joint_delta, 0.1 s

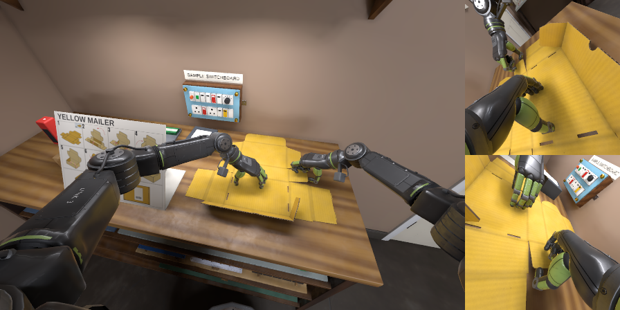R joints 71 30 -87 50 122 -48 -66, 623 -167 16, 6 10 -99, 42 90 12, 26, tips 16 18 107, 16 74 108, 6 44 74, -10 40 66, -21 39 59. L joints 70 25 -86 68 103 -51 -50, 541 41 16, 1 0 -100, -14 99 0, 80, tips 12 0 124, 21 -96 126, 4 -94 124, -12 -97 122, -28 -97 106. Torso joints 454. Base. Head 12 43. Camera 103 13 588, 71 15 -69, 20 -98 0

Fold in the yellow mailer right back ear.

R526504467523517510522496t504503499i500500499m500500500r500500500l500500501 L488499497490502500489503t503502500i499500500m500499501r500500500l500500500 B500500500
